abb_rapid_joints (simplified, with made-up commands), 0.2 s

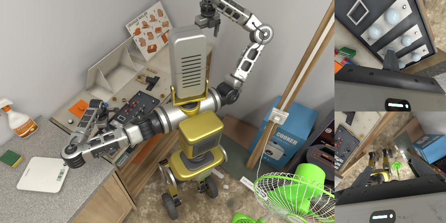R joints 164 43 -122 89 -39 115 -137, 314 -252 438, 0 0 -100, 0 -100 0, 110. L joints 53 95 -58 129 -92 83 -75, 298 375 68, 2 1 -100, -94 34 -1, 0. Torso joints 378. Base. Camera -504 320 1088, 58 -23 -78, -43 -90 -6
T_ROB_R: MoveAbsJ [164.4,43.2,-121.6,89.5,-39.4,115.2,-137.1], v10, fine, tool0;
T_ROB_R: g_MoveTo 110.0;
T_ROB_L: MoveAbsJ [53.0,95.1,-58.5,128.5,-91.6,83.3,-75.4], v10, fine, tool0;
T_ROB_L: g_MoveTo 0.0;
Set_torso [378.2];
Set_base [0.0,0.0,0.0];

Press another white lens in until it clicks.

T_ROB_R: MoveAbsJ [164.5,43.1,-121.5,89.1,-39.4,115.5,-137.3], v30, fine, tool0;
T_ROB_L: MoveAbsJ [53.9,93.7,-57.0,128.7,-90.3,86.0,-74.2], v40, fine, tool0;
T_ROB_L: g_MoveTo 0.3;
Set_torso [377.0];
